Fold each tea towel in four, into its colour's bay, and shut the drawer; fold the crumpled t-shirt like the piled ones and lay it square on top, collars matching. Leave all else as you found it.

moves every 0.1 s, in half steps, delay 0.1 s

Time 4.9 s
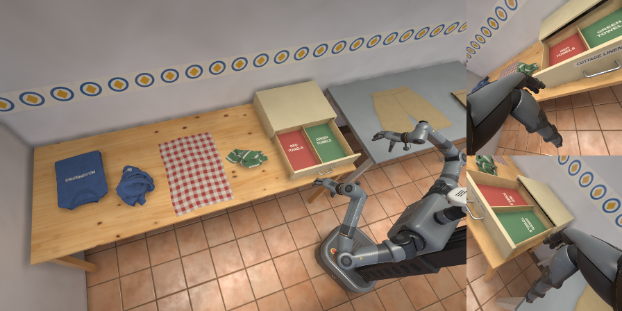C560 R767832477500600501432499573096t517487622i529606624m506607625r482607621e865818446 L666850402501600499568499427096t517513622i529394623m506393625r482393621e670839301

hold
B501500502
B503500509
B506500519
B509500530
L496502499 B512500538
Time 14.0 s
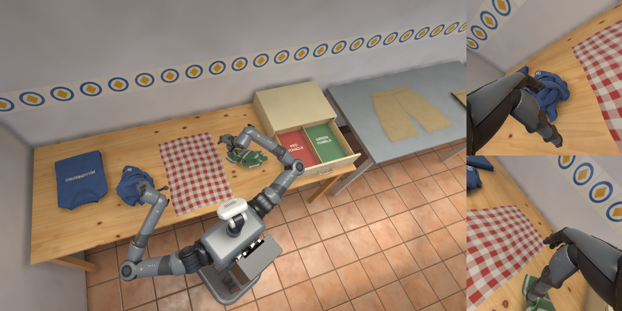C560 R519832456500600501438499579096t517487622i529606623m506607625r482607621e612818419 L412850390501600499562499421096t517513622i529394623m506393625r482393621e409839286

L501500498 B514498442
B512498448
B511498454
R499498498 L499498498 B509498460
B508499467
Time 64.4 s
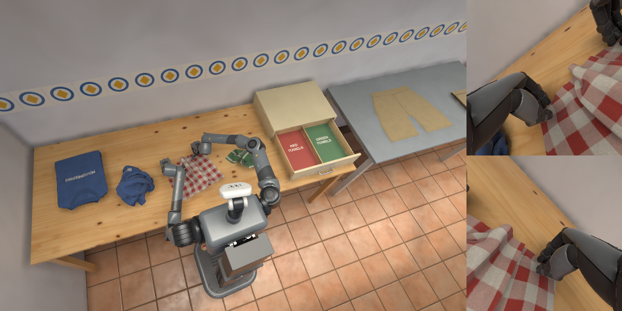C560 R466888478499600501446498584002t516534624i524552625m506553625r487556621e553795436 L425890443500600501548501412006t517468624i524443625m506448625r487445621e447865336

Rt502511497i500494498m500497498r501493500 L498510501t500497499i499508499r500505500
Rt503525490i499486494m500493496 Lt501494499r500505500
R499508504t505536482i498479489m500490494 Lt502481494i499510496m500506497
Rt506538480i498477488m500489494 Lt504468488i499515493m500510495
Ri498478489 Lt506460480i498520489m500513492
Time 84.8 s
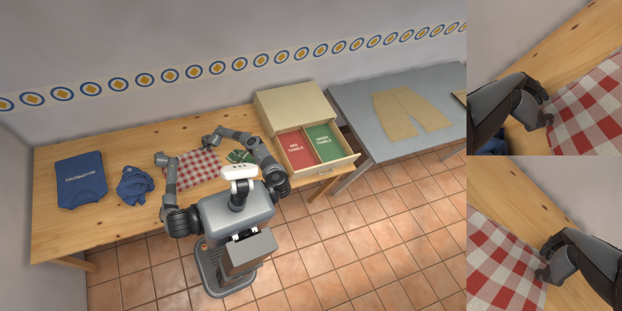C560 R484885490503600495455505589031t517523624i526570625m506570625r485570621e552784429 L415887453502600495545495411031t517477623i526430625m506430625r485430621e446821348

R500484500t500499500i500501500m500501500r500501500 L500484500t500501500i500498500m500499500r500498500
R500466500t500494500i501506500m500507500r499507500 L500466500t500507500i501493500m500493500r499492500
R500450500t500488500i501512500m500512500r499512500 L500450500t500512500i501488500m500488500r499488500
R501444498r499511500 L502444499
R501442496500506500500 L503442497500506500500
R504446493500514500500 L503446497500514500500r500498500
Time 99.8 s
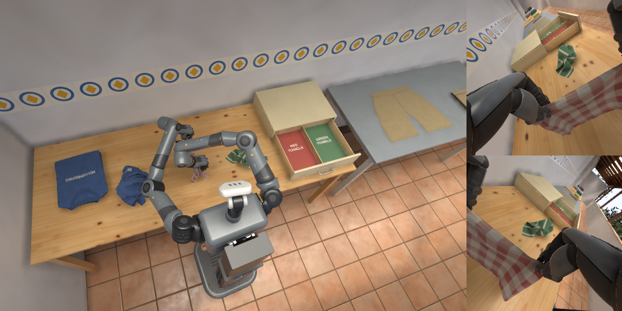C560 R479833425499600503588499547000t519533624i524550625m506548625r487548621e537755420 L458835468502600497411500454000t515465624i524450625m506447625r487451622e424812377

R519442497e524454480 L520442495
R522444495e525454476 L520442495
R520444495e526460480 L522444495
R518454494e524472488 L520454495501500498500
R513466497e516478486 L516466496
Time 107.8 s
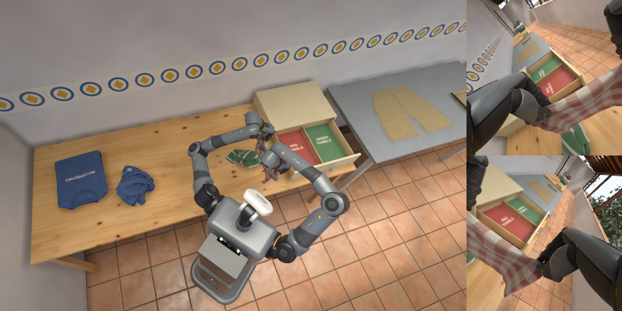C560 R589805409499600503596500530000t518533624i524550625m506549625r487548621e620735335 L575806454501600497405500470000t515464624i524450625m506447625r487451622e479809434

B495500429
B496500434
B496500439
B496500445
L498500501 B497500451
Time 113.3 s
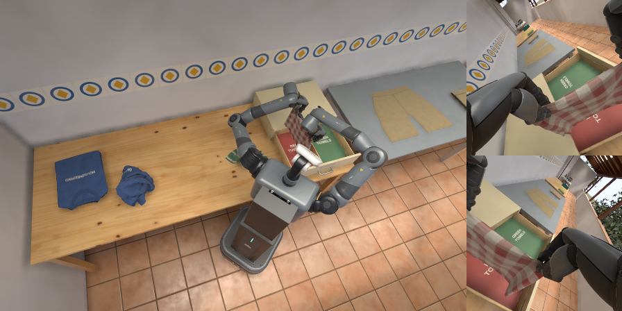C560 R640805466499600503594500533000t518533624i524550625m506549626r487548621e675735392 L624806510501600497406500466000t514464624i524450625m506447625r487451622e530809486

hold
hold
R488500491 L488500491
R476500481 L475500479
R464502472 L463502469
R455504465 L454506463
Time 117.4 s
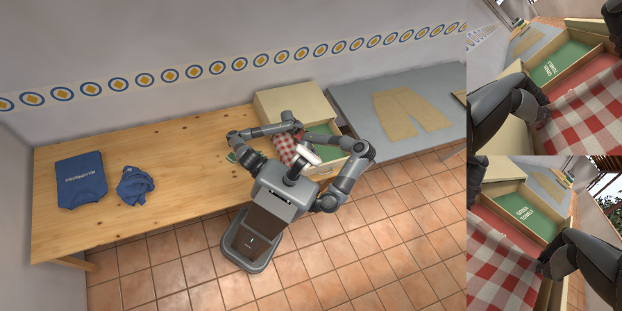C560 R651859463499600502594500533000t518533624i524550625m506549626r487548621e674751410 L634860506500600498406500467000t514464624i524450625m506447625r487451622e529836474

R519526507 L519526507
R510514503 L510514503
hold
hold
hold
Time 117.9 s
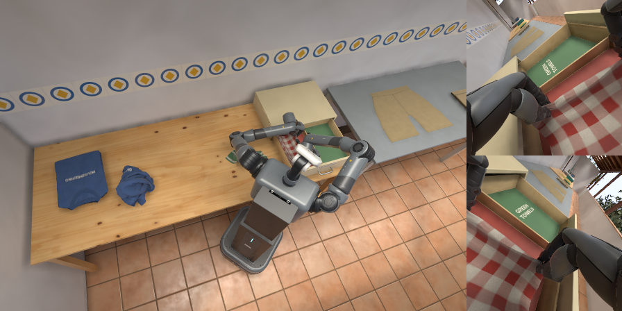C560 R655865464499600502594500533000t518533624i524550625m506549626r487548621e676755412 L639866508500600498406500467000t514464624i524450625m506447625r487451622e533837473

L500500500
R500500500
hold
hold
hold
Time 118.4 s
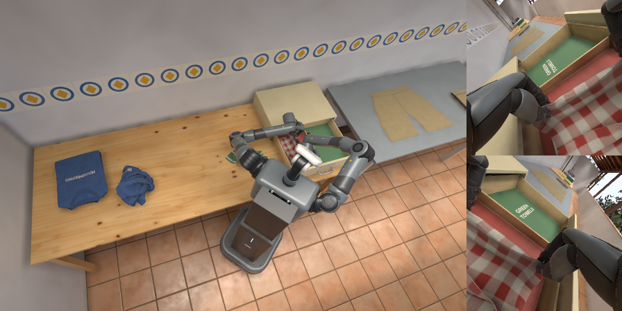C560 R655865464499600502594500533000t518533624i524550625m506549626r487548621e676755412 L639866508501600498406500467000t514464624i524450625m506447625r487451622e533838473

hold
hold
R496492499 L496492499
R493484496 L492484498
R487478494 L487476494
R485474494 L483474493
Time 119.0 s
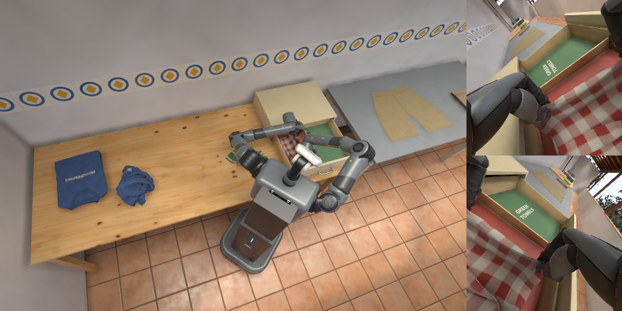C560 R654864464499600502594500533000t518533624i524550625m506549626r487548621e676754411 L638865508501600498406500467000t514464624i524450625m506447625r487451622e532837473

R483470493 L481472493
R481472493 L481472493
R481472493 L481472493
R479474492 L479472492
R479474492 L479472492
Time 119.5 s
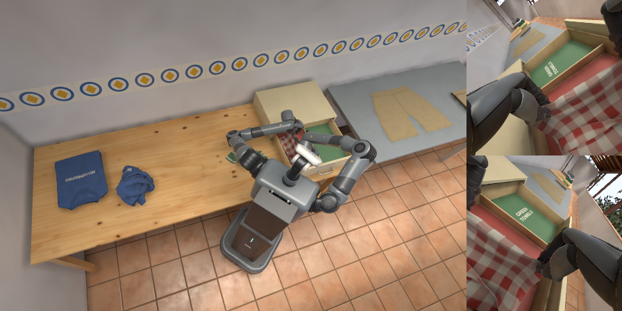C560 R650856462499600502594500533000t518533624i524550625m506549626r487548621e675750409 L633858506501600498406500467000t514464624i524450625m506447625r487451622e528835474

R479474492 L477474492
R477474492 L477476492
R477476492 L478478490
R481482493 L481480493
R485488494 L485486494
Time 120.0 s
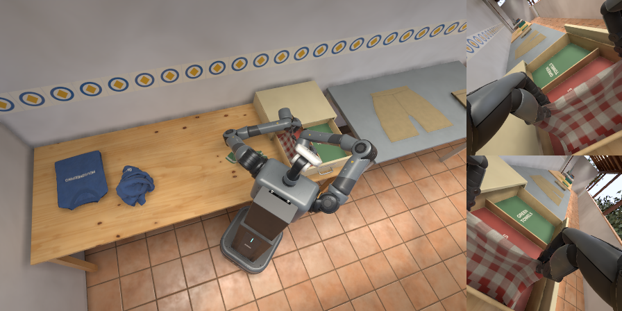C560 R644849460499600502594500533000t518533624i524550625m506549626r487548621e673746407 L627851504501600498406500467000t514464624i524450625m506447625r487451622e523833473

R493492496
L498498499
R500500500
hold
R500500500500498500500
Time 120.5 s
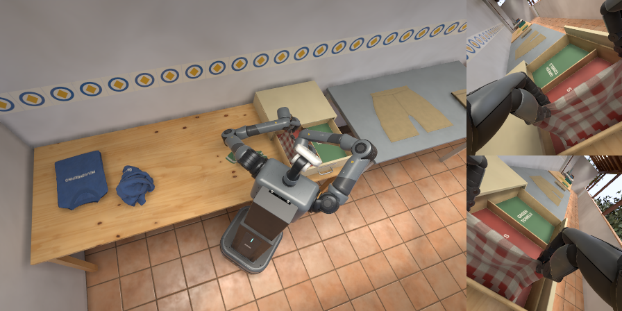C560 R642848459499600502594500533000t518533624i524550625m506549626r487548621e672745407 L625849503501600498406500467000t514464624i524450625m506447625r487451622e521832473

hold
hold
hold
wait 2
R506504502 L506504502
R514512504e499502502 L515510504
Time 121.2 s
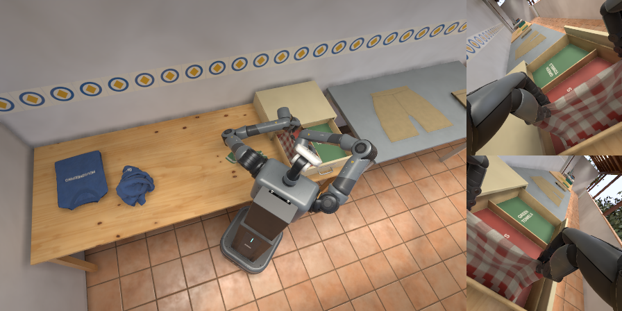C560 R642848459499600502594500534000t518533624i524550625m506549626r487548621e672745407 L625849503501600498406500467000t514464624i524450625m506447625r487451622e521832473

R521518508 L523518508
R524522511 L527522509
R528524510 L527524509
R527526509 L527524509
R525526509 L525526509
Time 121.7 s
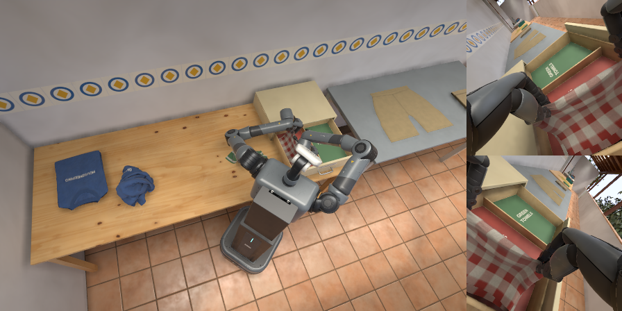C560 R648853462499600502594500534000t518533624i524550625m506549626r487548621e674747408 L632854505500600498406500467000t514464624i524450625m506447625r487451622e526833474

R523528508 L525526509
R523528508 L523528508
R523528508 L523528508
R521528508 L523530508
R521530508 L521530508
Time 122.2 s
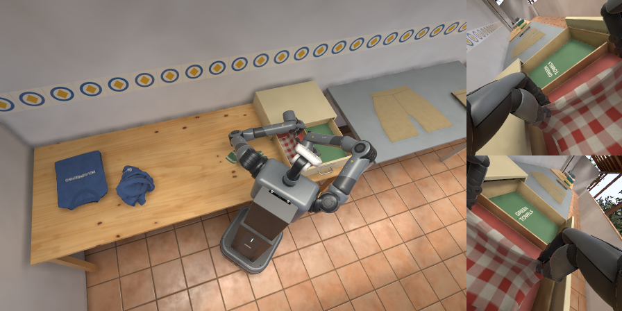C560 R654861464499600502594500534000t518533624i524550625m506549626r487548621e676752410 L638862508500600498406500467000t514464624i524450625m506447625r487451622e532836474

R521530506 L521530508
R521530508 L521530508
R519530507 L519530505
R519530507 L519532505
R519532505 L519532507
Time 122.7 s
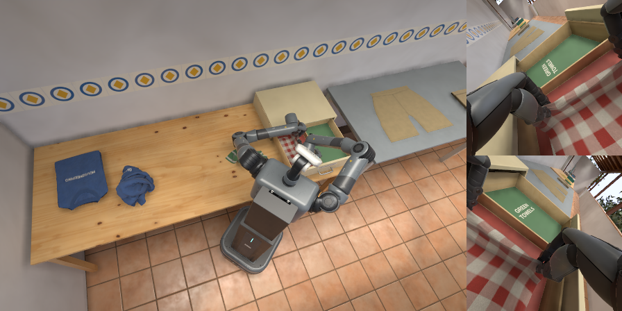C560 R660869466500600502594500534000t518533624i524550625m506549626r487548621e678757412 L644870509501600498406500467000t514464624i524450625m506447625r487451622e537838474

R519532507 L519532507
R519532507 L519530507
R517530505 L517530507
R514526504 L515526504
R510518503 L512518503
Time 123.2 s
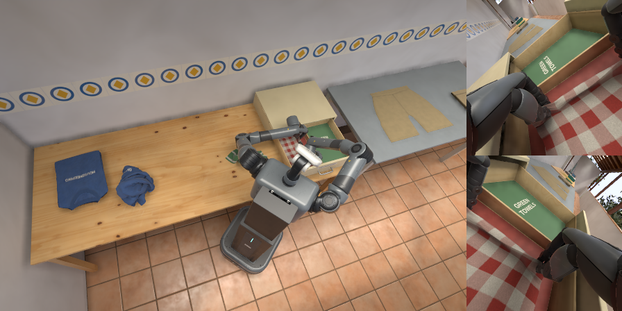C560 R665878468500600502594500534000t518533624i524550625m506549626r487548621e679763414 L649879511500600498406500467000t514464624i524450625m506447625r487451622e542840473

R506510502 L506510502
L500504500
hold
hold
Rt504536484m500488493 Lt507463482
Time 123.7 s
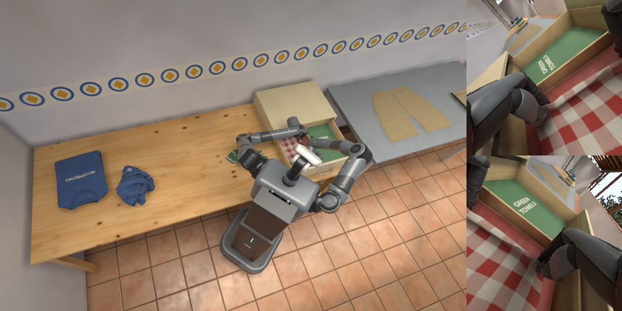C560 R666879468500600502594500534000t518533624i524550625m506549626r487548621e679765415 L650881512501600498406500467000t514464624i524450625m506447625r487451622e544841473

Rt502527489i499486493m500495495r500504500 Lt505472488i499513494m500506496r500497500
Rt500509497i500503499m500508498r499510500 Lt503492497i500495500m500495499r499493499
Rt499496500i501514500m500513500r499516501 Lt502506499i501487500m500488499r498481501
Rt499492501i502516501m500513500r499511500 Lt502510500i501485500m500488500r499486499
Rt499489501i501515499m500513499r499509500 Lt502513501i501485499m500490500
Rt500494500i501507499m500507499r500505499 Lt501507501i501493500m500496501
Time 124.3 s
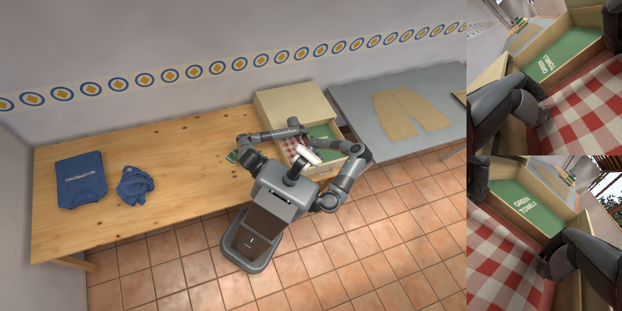C560 R666880468500600502594500534016t517530624i525564625m506563625r486562621e679765415 L650881512501600498406500467017t517469623i525437625m506435624r486435621e544841472

Rt500499500i500501500m500502500 Lt500501500i500499500r500499500
Lm500501500
Rt500505499i500501500m500501500r500498500
Rt500501500i500499500m500499500r500500501
Rt500499500
Rr500501500
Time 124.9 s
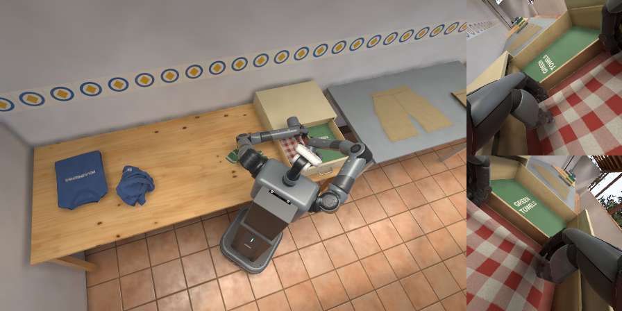C560 R666880468500600502594500534022t517529623i525567625m506567625r486566621e679765415 L650881512501600498406500467022t517472623i525434625m506434625r486433621e544841472

R500498500i500499500 L500498500
R498486499499500502500 L500486500
R498470499 L500470500
R498454499 L499454498
R499444498e499460479 L497442497
R497438497 L497436497
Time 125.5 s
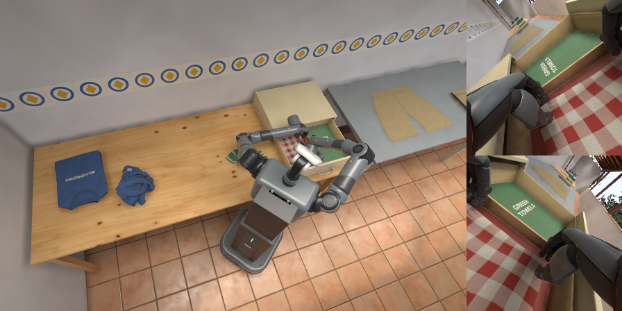C560 R666874468499600502594500534023t517527623i525566625m506566625r486566621e680761412 L650875512501600498406500467022t517472623i525434625m506434625r486433621e543839474

R496438499500502500500 L494438498
R492440498 L492440498
R492438498 L493438496
R490440497 L489438495
R489442495498500499500 L487440494
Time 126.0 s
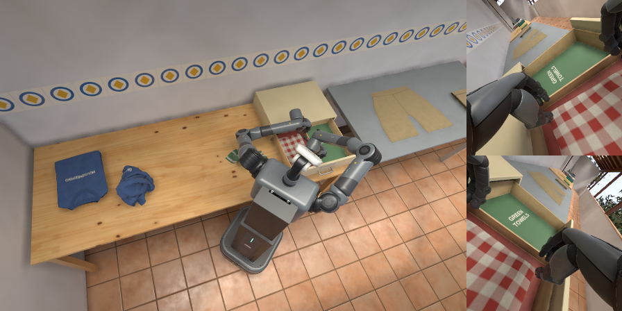C560 R664857467499600502594500533023t517527623i525566625m506566625r486566621e681751405 L648859511501600498406500467022t517472623i525434625m506434625r486433621e543834477

R483442493 L483442493
R479442494 L479444492
R475446491 L475444491
R473448491 L473448491
R475456491 L475456491
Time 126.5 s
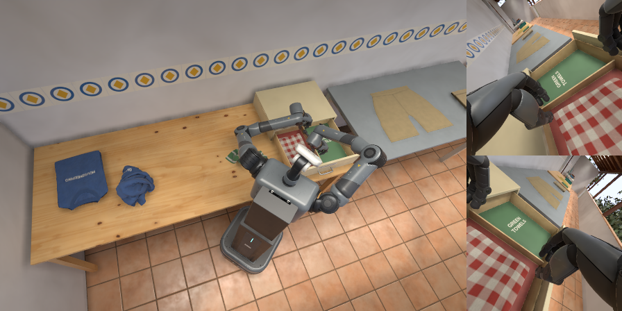C560 R659842466499600502594501533023t517527623i525566625m506566625r486566621e680744398 L643843509501600498406500467022t517472623i525434625m506434625r486433621e540829480

R479468492 L479468492
R489484495 L488482497
hold
hold
hold
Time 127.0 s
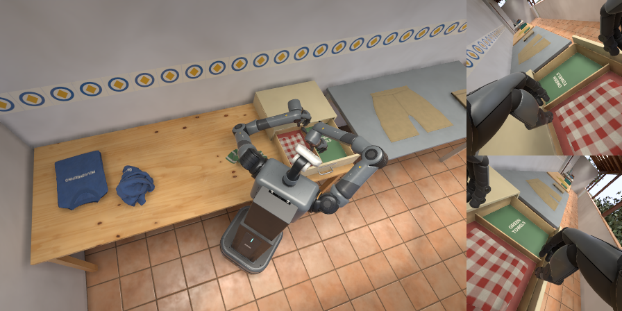C560 R655834464499600501594501533023t517527623i525566625m506566625r486566621e679740396 L639836508501600498406500467022t517472623i525434625m506434625r486433621e538827481

L501500498
hold
hold
L501500498
hold
hold
